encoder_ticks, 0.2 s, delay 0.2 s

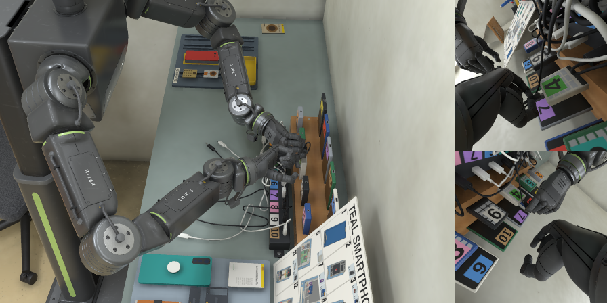R joints 42 52 -71 114 -34 -28 9, 572 -127 192, 98 -12 -13, 12 99 0, 9, tips 14 25 90, 14 55 92, 6 37 62, -8 33 55, -18 33 50. L joints 62 30 -101 95 -45 -40 39, 595 -1 140, 98 3 -20, -6 99 -11, 0, tips 13 -33 90, 15 -47 92, 6 -38 53, -9 -36 47, -18 -35 43. Torso joints 791. Base. Camera 492 -991 1109, -7 70 -71, 99 11 0
2529,2642,1239,3342,1657,1728,2148,9,14,25,90,14,55,92,6,37,62,-8,33,55,-18,33,50,2756,2389,899,3133,1530,1592,2487,0,13,-33,90,15,-47,92,6,-38,53,-9,-36,47,-18,-35,43,791,0,0,2048

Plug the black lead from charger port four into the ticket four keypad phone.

2531,2641,1238,3340,1658,1729,2148,9,14,25,90,14,56,92,6,36,61,-9,33,54,-17,33,49,2745,2388,901,3120,1511,1598,2501,0,19,-57,69,22,-23,69,6,-38,53,-9,-36,47,-18,-35,43,791,0,0,2048
